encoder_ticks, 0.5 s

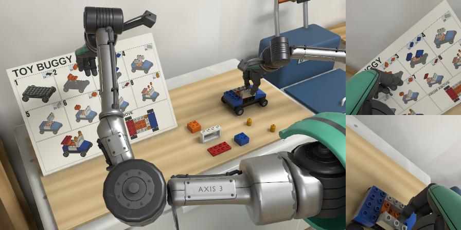R joints 79 30 -74 101 36 -91 70, 566 -66 87, 3 -7 -100, 99 -13 4, 3, tips 17 34 124, 18 58 125, 7 45 62, -10 43 56, -22 42 51. L joints 87 71 -49 93 76 -86 17, 541 407 284, 0 0 -100, -100 0 0, 96, tips 15 12 123, 21 -106 124, 4 -106 125, -13 -107 122, -28 -104 102. Torso joints 243. Base. Camera -209 610 759, 71 -36 -61, -47 -88 -3
2943,2389,1205,3195,2462,1018,2847,3,17,34,124,18,58,125,7,45,62,-10,43,56,-22,42,51,3038,2859,1490,3106,2916,1069,2241,96,15,12,123,21,-106,124,4,-106,125,-13,-107,122,-28,-104,102,243,0,0,2048

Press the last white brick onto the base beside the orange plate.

2918,2411,1218,3203,2463,1061,2860,0,21,57,115,20,34,114,7,45,62,-10,43,55,-22,42,50,3038,2856,1489,3102,2914,1069,2240,96,15,12,123,21,-106,124,4,-106,125,-13,-107,122,-28,-104,102,243,0,0,2048
